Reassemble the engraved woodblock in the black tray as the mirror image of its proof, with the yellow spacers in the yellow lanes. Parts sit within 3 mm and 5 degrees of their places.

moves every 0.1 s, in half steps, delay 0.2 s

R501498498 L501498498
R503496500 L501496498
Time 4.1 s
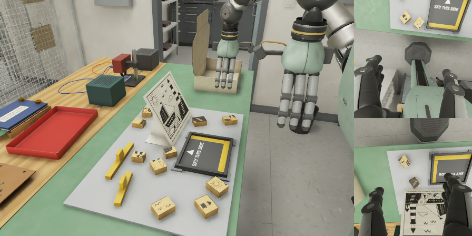C531 R547591482501600500474500403126t500425645i523574647m500574647r477574647e615507510 L564564376500600501525499597126t500576645i523426647m500426647r477426647e573493299

R503488500e497488500 L504488498e499488502
R503474497e496476499 L504476498e497476500
R503462497e496464499 L503464500e496464502
R504456498e497458497 L501456498e499458502
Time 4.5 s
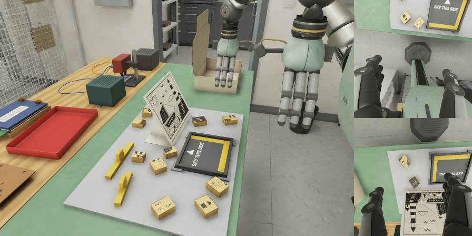C531 R547590482501600500474500403126t500425645i523574647m500574647r477574647e615506510 L564563376500600501525499597126t500576645i523426647m500426647r477426647e573492299

R503448500e498454496 L501448498e503456503
R501448498e498456496 L503450497e503456503
R501456498e497458497 L504456498e500458503
R501458498e496460499 L503458500e497460503
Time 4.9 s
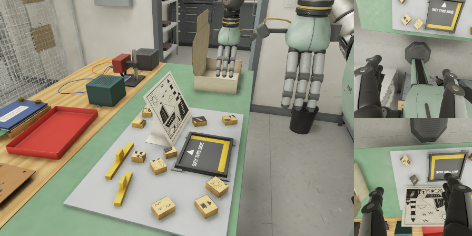C531 R547579482501600500474500403126t500425645i523574647m500574647r477574647e615497510 L564552376500600501525499597126t500576645i523426647m500426647r477426647e573483299

R501458498e497460497 L503458500e497460503
R501462498e496462499 L501462498e499462502
R503460500e497460500 L501460498e499460502
R504458498e497460500 L503458497e499460502
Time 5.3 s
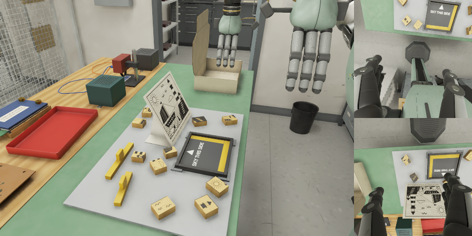C531 R547570482501600500474500403126t500425645i523574647m500574647r477574647e615488510 L564543376500600501525499597126t500576645i523426647m500426647r477426647e574474299

R503460497e496462499 L504462498e497462500
R501460498e496462499 L504462498e496462502
R501458498e497460497 L501460498e497460503
R503460500e496460499 L501460498e499460502
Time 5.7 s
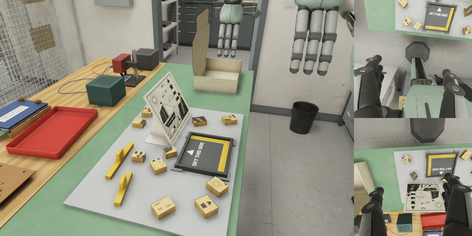C531 R547561482501600500474500403126t500425645i523574647m500574647r477574647e615479510 L564534376500600501525499597126t500576645i523426647m500426647r477426647e574465299

R504458498e496460499 L503458500e499460502
R504460498e496460499 L504460498e499460502
R501460498e496460499 L504462498e496460502
R501466498e494462501 L501466498e493462502
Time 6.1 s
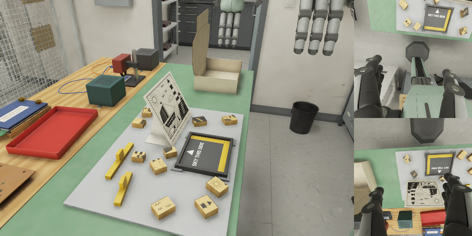C531 R547552482501600500474500403126t500425645i523574647m500574647r477574647e615470510 L564525376500600501525499597126t500576645i523426647m500426647r477426647e574456299

R501476498e493472502 L501476498e492470501
R504488498e496486502 L501488498
hold
hold
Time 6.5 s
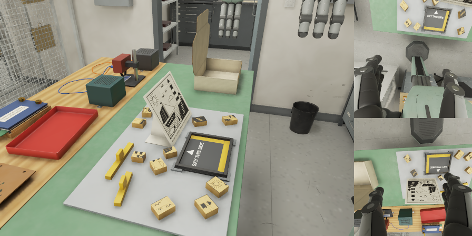C531 R547546482501600500474500403126t500425645i523574647m500574647r477574647e615463510 L564519376500600501525499597126t500576645i523426647m500426647r477426647e573448299

R501496498
hold
hold
B500499504
B501498514
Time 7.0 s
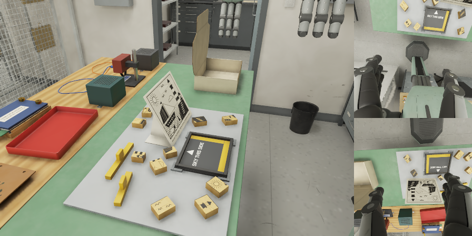C531 R547546482501600500474500403126t500425645i523574647m500574647r477574647e615462510 L564519376500600501525499597126t500576645i523426647m500426647r477426647e573448299

B503497527
B505496539
B506494550
R500498497 B506493559
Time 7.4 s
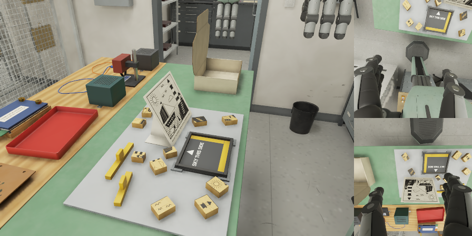C531 R541546477501600500480500402126t500425645i523574647m500574647r477574647e609462510 L564519373500600501519499598126t500576645i523426647m500426647r477426647e576448297

B507492566
L507498498 B508492571
B508492574
B508492575
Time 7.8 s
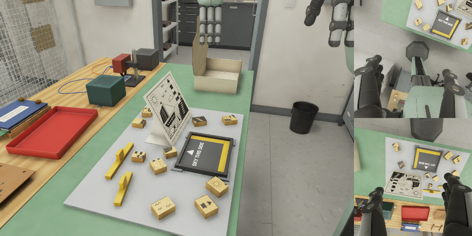C531 R523546460501600500498500400126t500425645i523574647m500574647r477574647e586462505 L565519361500600501501499600126t500576645i523426647m500426647r477426647e591448289

B508491573
B508492569
B507493562
B506494555
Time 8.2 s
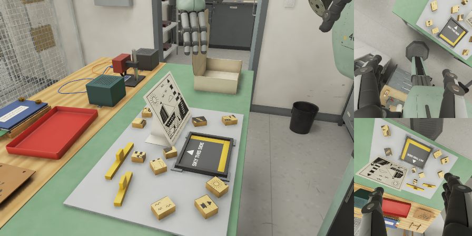C531 R508546434501600500521500402126t500425645i523574647m500574647r477574647e558462492 L571519348500600501478499598126t500576645i523426647m500426647r477426647e612448283

B505495544
B504496533
B502497521
B500499508
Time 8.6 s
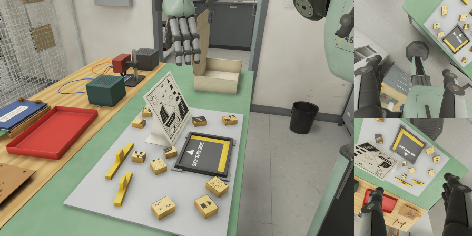C531 R500546415501600500536500407126t500425645i523574647m500574647r477574647e540462479 L576519339500600501463499593126t500576645i523426647m500426647r477426647e628448282

hold
hold
hold
hold
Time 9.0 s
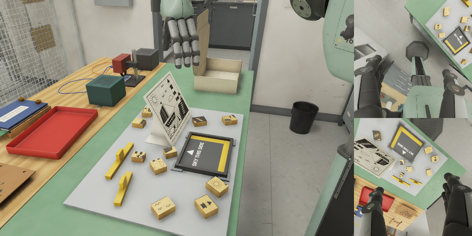C531 R499546412501600500538500408126t500425645i523574647m500574647r477574647e536462476 L577519338500600501461499592126t500576645i523426647m500426647r477426647e631448282

hold
R502498501
R501498506499504502500
R500496513499508502500
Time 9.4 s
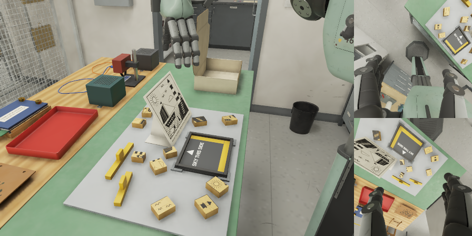C531 R499546412501600500538500408126t500425645i523574647m500574647r477574647e536462476 L577519338500600501461499592126t500576645i523426647m500426647r477426647e631448282

R499496517499510502500e508498512
R495496522497514503500e513496516
R492494525496516505500e515498523
R491496529495520503500e517500527
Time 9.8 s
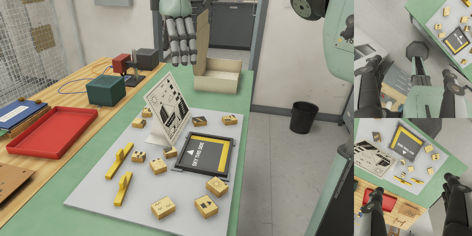C531 R498546415500600499532499405126t500425645i523574647m500574647r477574647e537462478 L577519338500600501461499592126t500576645i523426647m500426647r477426647e631448282

R491496536493524505500e520500532
R491498539493528505500e522504536
R493498540492530504500e524506538
R494500545489532501500e527510543
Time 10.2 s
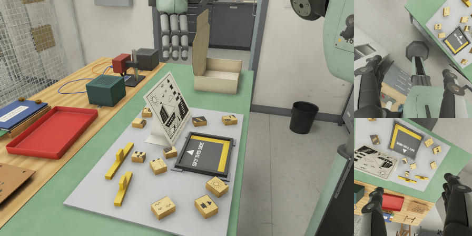C531 R496545422496600495516496401126t500425645i523574647m500574647r477574647e542462485 L577519338500600501461499592126t500576645i523426647m500426647r477426647e631448282

R496504543486534501500e530514548
R497508542485536503500e530518548
R499510538483538502500e532522550
R505514535481538498500e532530550
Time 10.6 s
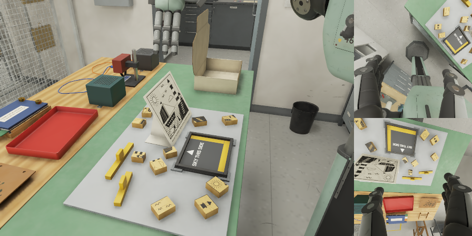C531 R494546430493599488494488401126t500425645i523574647m500574647r477574647e548465495 L577519338500600501461499592126t500576645i523426647m500426647r477426647e631448282

R506518531480540496500e530538551
R507522524477540494500e529544550
R509524515475540492500e527548549
R511528506472538490500e524558546
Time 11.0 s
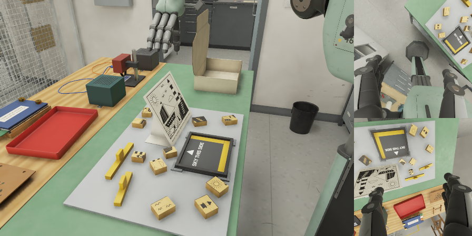C531 R494550438489596475461473412126t500425645i523574647m500574647r477574647e555472507 L577519338500600501461499592126t500576645i523426647m500426647r477426647e631448282

R510532498469538487500e520566542
R510534488470536486500e514572537
R511534478470532483500e507576529
R511534468470528480500e499580520
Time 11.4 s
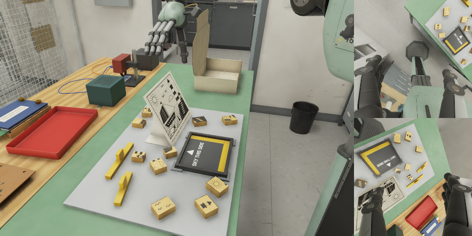C531 R495556439487591460438461432126t500425645i523574647m500574647r477574647e561485518 L577519338500600501461499592126t500576645i523426647m500426647r477426647e631448282

R513534459472524477500e490582512
R514534449475518477500e479586503
R516532440475514477500e474584494
R519528430478510477500e469582487
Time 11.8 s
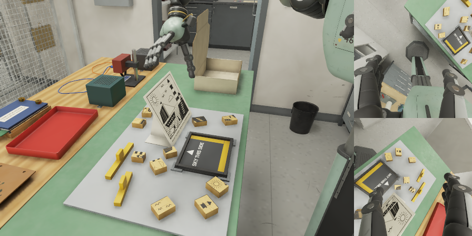C531 R497564432490582443419460457126t500425645i523574647m500574647r477574647e561502523 L577519338500600501461499592126t500576645i523426647m500426647r477426647e631448282

R524522421481504476500e457576477
R528520412483500476500e450568466
R529514408489496478500e446556458
R535510407494494479500e440544450
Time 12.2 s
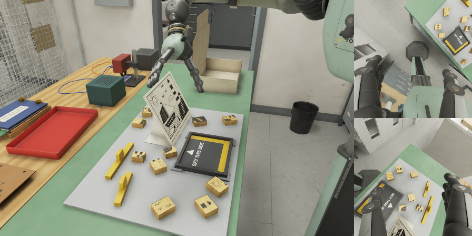C531 R501571414502571429409472470126t500425645i523574647m500574647r477574647e554520520 L577519338500600501461499592126t500576645i523426647m500426647r477426647e631448282

R539506405495490481500e439536445
R544504406498488483500e437526438
R547502412501486486500e437516432
R550502414506486487500e436500429
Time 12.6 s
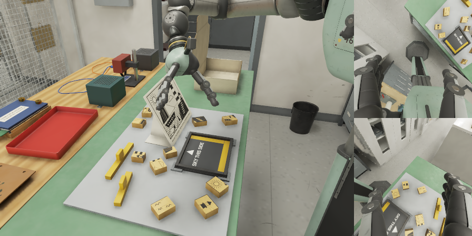C531 R509573393517566427407486465126t500425645i523574647m500574647r477574647e541530509 L577519338500600501461499592126t500576645i523426647m500426647r477426647e631448282

R551502420510486490500e439490426
R550500430514486496500e441480423
R550502440517486498500e446472421
R544506450518486500500e453462425
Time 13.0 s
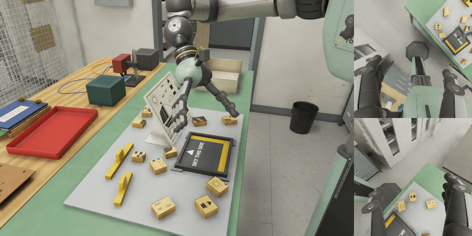C531 R520574375531568434411496455126t500425645i523574647m500574647r477574647e528531494 L577519338500600501461499592126t500576645i523426647m500426647r477426647e631448282

R540508458522488502500e460454426
R534510468522490505500e463448428
R529510477525490508500e472444427
R520512485525492510500e478440433 Le497500500
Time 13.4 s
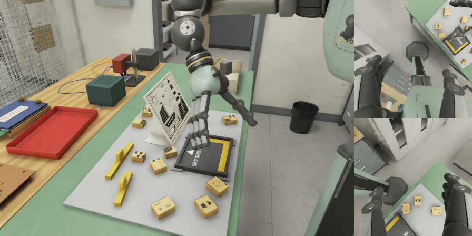C531 R529576365536577448416503446126t500425645i523574647m500574647r477574647e518523478 L577519338500600501461499592126t500576645i523426647m500426647r477426647e631448282

R511512493525496513500e484436438
R504510498524498515500e491436438
R501512506524498515500e495444447
R492506509521500515500e502442447
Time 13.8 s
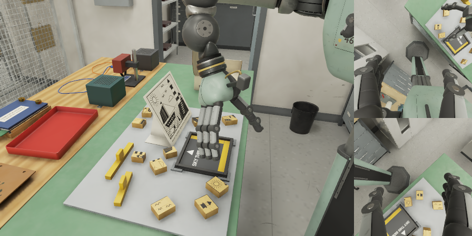C531 R532580363532589466418507443126t500425645i523574647m500574647r477574647e513509463 L577519338500600501461499592126t500576645i523426647m500426647r477426647e631448282

R487506513520500517500e505444453
R483504514520502517500e507448457
R480500518519504518500e510450459
R479498516517504517500e511454465
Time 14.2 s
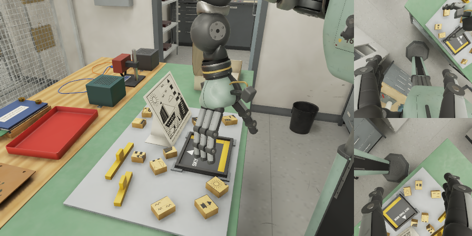C531 R529582365521596481418507444126t500425645i523574647m500574647r477574647e513497452 L577519338500600501461499592126t500576645i523426647m500426647r477426647e631448282

R479498516514504514500e513460469
R480496515513504513500e512466473
R483494514511502512500e511470478
R484494513510502510500e509476479
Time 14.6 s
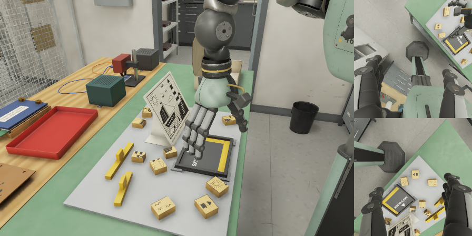C531 R524582368509599493415504447126t500425645i523574647m500574647r477574647e516487445 L577519338500600501461499592126t500576645i523426647m500426647r477426647e631448282

R487496513508502509500e508480484
R491496511505502507500e507484488
R495496506502502504500
hold
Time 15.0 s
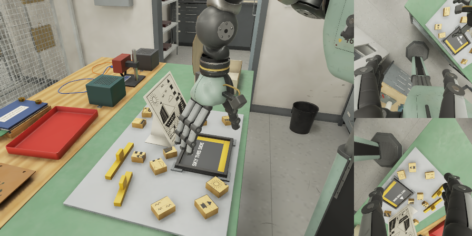C531 R520581371501600499414501449126t500425645i523574647m500574647r477574647e518481441 L577519338500600501461499592126t500576645i523426647m500426647r477426647e631448282

R500498503502500501500
hold
hold
hold
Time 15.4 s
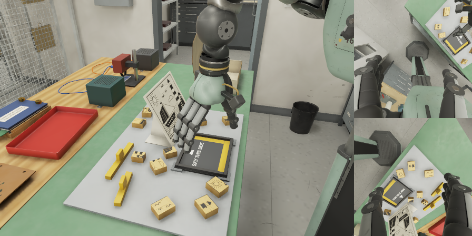C531 R519581371500600500414500449126t500425645i523574647m500574647r477574647e519480440 L577519338500600501461499592126t500576645i523426647m500426647r477426647e631448282

hold
R505498504
hold
hold
hold
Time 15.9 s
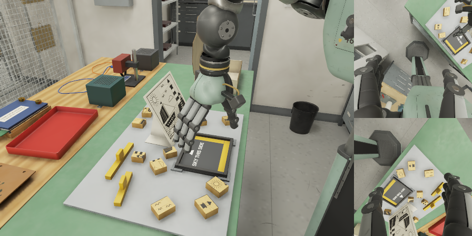C531 R519581372500600500414500449126t500425645i523574647m500574647r477574647e519480440 L577519338500600501461499592126t500576645i523426647m500426647r477426647e631448282

R503504503t500503500i500497500m500497500r500497500
R504512501t500506500i500494500m500494500r500494500
R504524501t500509500i500491500m500491500r500491500
R502534501t500510500i500490500m500490500r500490500
R502542501t500510500i500490500m500490500r500490500
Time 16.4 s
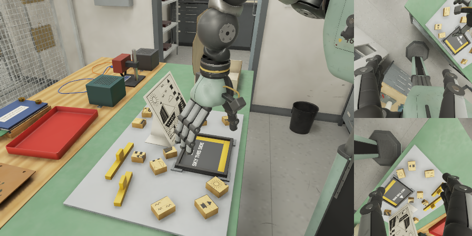C531 R519582372500600500414500449125t500428645i523570647m500570647r477570647e518480440 L577519338500600501461499592126t500576645i523426647m500426647r477426647e631448282

R503548503t500508499i500489499m500489499r500489499
R503548503t500506499i500489499m500489499r500489499e492526488
R503550503t500506500i500489500m500489500r500489500e492526488
R504548501t500507500i500490500m500490500r500490500e492530488
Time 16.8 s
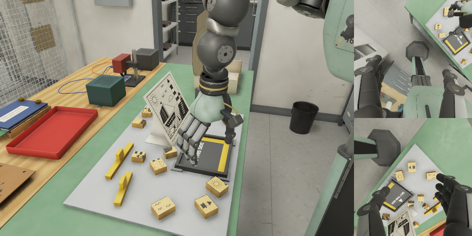C531 R520593372500600500414500449098t500440645i523555647m500555647r477555647e516486438 L577519338500600501461499592126t500576645i523426647m500426647r477426647e631448282

R504550501t500508499i500489500m500489500r500489500
R504550501t500509500i500489500m500489500r500489500e488546495
R503548503t500509500i500495500m500495500r500495500e486554504
R502548504t500510500i500495500m500495500r500495500
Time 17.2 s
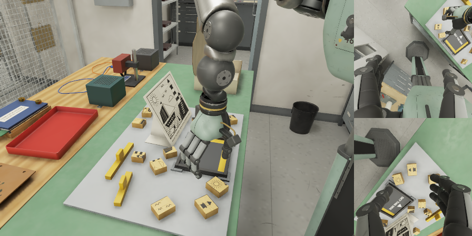C531 R520604372500600500414500449078t500447645i523543646m500543646r477543646e514493435 L577519338500600501461499592126t500576645i523426647m500426647r477426647e631448282

R503548503t500510500i500496500m500496500r500496500
R504550501t500510500i500496500m500496500r500496500
R503550500t500502500i500497500m500497500r500497500e494546498
R503548503t500510498i500492499m500492499r500492499e495556503
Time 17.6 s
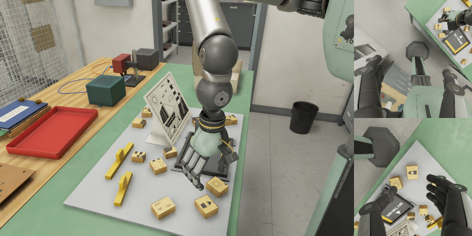C531 R520615372500600500414500449062t500457645i523537646m500537646r477537646e512503434 L577519338500600501461499592126t500576645i523426647m500426647r477426647e631448282

R503548503t500502500i500499500m500499500r500499500e496558507 Le497502500
R503544503t500505499i500499500m500499500r500499500e501554506
R502536501t500500501i500503501m500503501r500503501e500540503 Le497500500
R500526503
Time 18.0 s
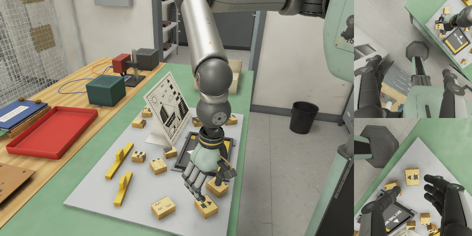C531 R521627372500600500414500449051t500463645i523532646m500532646r477532646e512514434 L577519338500600501461499592126t500576645i523426647m500426647r477426647e631448282

R503516503i500502500m500502500r500502500
hold
R504500501498500499500
hold
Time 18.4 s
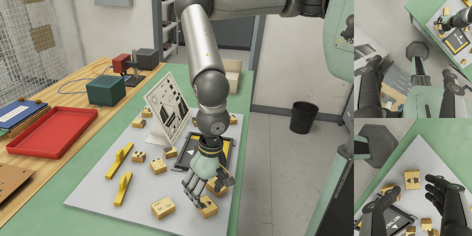C531 R521631372500600500414500449053t500464645i523534647m500534647r477534647e512520434 L577519338500600501461499592126t500576645i523426647m500426647r477426647e631448282

hold
R500516503
R501534506500502503500
R502540504
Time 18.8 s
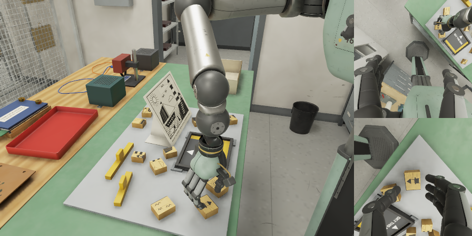C531 R521632372501600500414500449054t500463645i523535647m500535647r477535647e512521435 L577519338500600501461499592126t500576645i523426647m500426647r477426647e631448282

R503534503t500502500i500498500m500498500r500498500
R502524501t500505500i500495500m500495500r500495500
R502514501t500505500
R502506501t500506500i500495500m500495500r500495500
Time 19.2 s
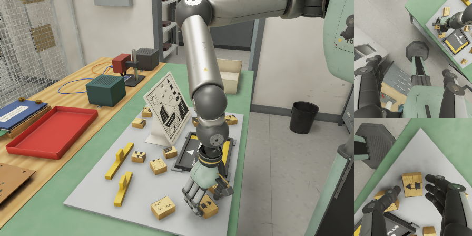C531 R521640373500600500413500450052t500464645i523534647m500534647r477534647e512526434 L577519338500600501461499592126t500576645i523426647m500426647r477426647e631448282

Rt500506499i500495500m500495500r500495500
Rt500503499i500499500m500499500r500499500
Rt500511497i500495499m500495499r500495499
R502496501t500517495i500492498m500492498r500492498
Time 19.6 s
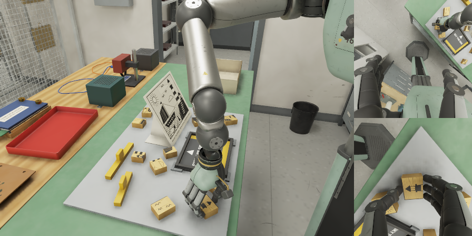C531 R521642373499600500413499450041t500469645i523529647m500529647r477529647e513528433 L577519338500600501461499592126t500576645i523426647m500426647r477426647e631448282

R502480501t500519495i500490498m500490498r500490498
R503462503500498500500t500517495i500490498m500490498r500490498
R501450508500490500500t500516495
R499446520500478500500t500515496i500491498m500491498r500491498
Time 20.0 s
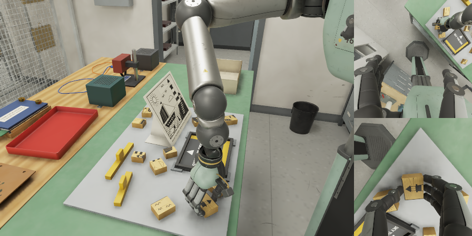C531 R521639373499600500413499450038t500472645i523528646m500528646r477528646e512527434 L577519338500600501461499592126t500576645i523426647m500426647r477426647e631448282

R495452535500460500500t500514496
R493468546501442498500t500513496i500492498m500492498r500492498
R490484556501426498500
R489496564500418500500t500512497e500470547
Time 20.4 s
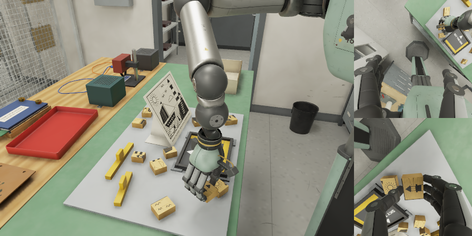C531 R520630377499600500423499436038t500472645i523528646m500528646r477528646e511519439 L577519338500600501461499592126t500576645i523426647m500426647r477426647e631448282

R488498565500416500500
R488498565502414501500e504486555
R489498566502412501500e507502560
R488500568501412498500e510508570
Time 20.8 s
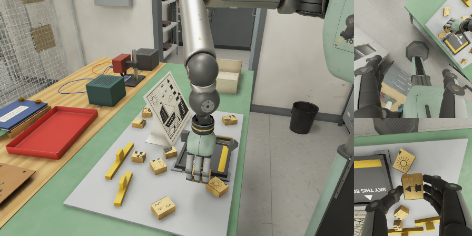C531 R517628390500600500473500404039t500471645i523528646m500528646r477528646e511513450 L577519338500600501461499592126t500576645i523426647m500426647r477426647e631448282

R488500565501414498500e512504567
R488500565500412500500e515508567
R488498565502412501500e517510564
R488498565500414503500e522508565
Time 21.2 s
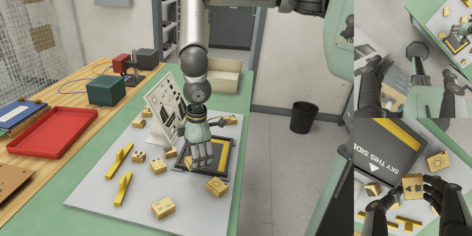C531 R514628406501600500545500411039t500471645i523528646m500528646r477528646e513513465 L577519338500600501461499592126t500576645i523426647m500426647r477426647e631447282

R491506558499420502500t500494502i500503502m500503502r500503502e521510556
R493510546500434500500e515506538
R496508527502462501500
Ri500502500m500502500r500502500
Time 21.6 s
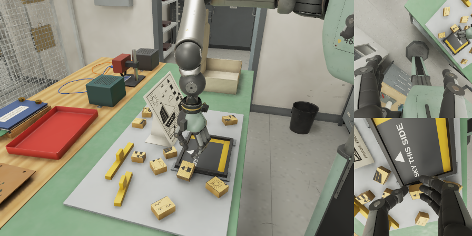C531 R511629418500600499585499448023t500481643i523522645m500522645r477522645e518515479 L577519338500600501461499592126t500576645i523426647m500426647r477426647e631448282

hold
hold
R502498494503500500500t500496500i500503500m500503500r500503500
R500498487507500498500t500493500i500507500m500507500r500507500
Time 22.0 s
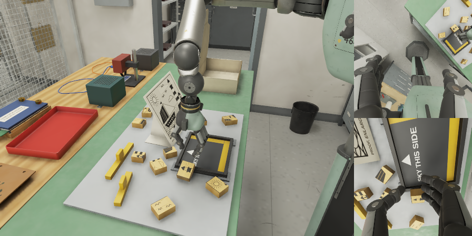C531 R510630421500600500593500463035t500473645i523526646m500526646r477526646e519515482 L577519338500600501461499592126t500576645i523426647m500426647r477426647e631448282

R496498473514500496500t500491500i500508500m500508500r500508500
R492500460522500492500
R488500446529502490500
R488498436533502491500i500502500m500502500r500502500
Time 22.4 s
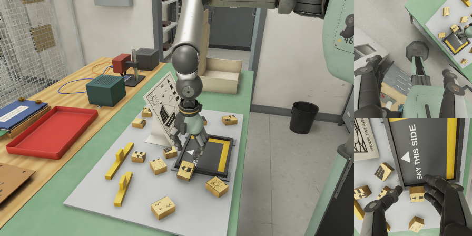C531 R510630418503600508593500463048t500467645i523532647m500532647r477532647e516515474 L577519339500600500461500592126t500576645i523426647m500426647r477426647e631448282

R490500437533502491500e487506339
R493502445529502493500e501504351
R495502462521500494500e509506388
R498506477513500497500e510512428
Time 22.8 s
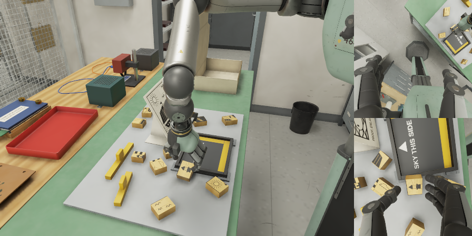C531 R507630405510595531592503462053t500464645i523534646m500534646r477534646e511517443 L577519338500600501461499592126t500576645i523426647m500426647r477426647e631448282

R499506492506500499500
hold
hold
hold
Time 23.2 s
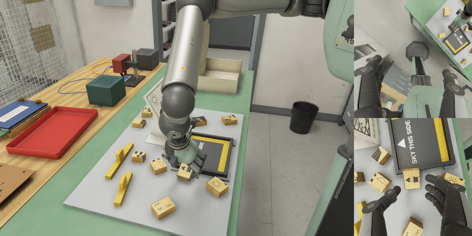C531 R506631400512591539592504462053t500464645i523535646m500535646r477535646e513518427 L577519338500600501461499592126t500576645i523426647m500426647r477426647e631448282

R502510510
R504524517499500502500
R506530518
R504528517t500502500i500498500m500498500r500498500
